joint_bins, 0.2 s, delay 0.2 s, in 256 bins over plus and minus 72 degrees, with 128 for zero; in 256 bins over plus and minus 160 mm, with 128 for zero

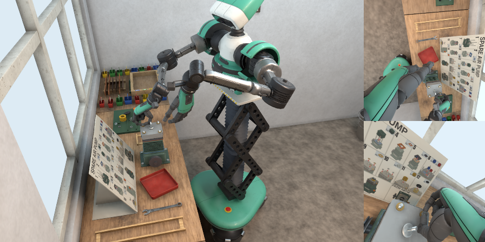R joints 72 9 -83 79 34 -93 94, 543 25 193, 0 0 -100, 90 -44 0, 2, tips 18 34 106, 18 57 108, 7 45 63, -10 42 56, -22 42 51. L joints 95 71 -72 90 -69 91 -49, 501 302 450, 32 -85 -41, 8 -41 91, 10, tips 69 -88 87, 29 -109 120, 5 -116 127, -18 -110 121, -41 -93 104. Torso joints 382. Base. Camera 838 1257 1057, -31 -77 -56, -91 40 -4

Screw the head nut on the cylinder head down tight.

129 138 127 137 131 145 106 10 128 126 128 128 130 129 128 128 128 128 128 128 128 128 128 128 128 128 128 128 128 128 26 128 128 128 128 128 128 128 128 128 128 128 128 128 128 128 128 128 128 128
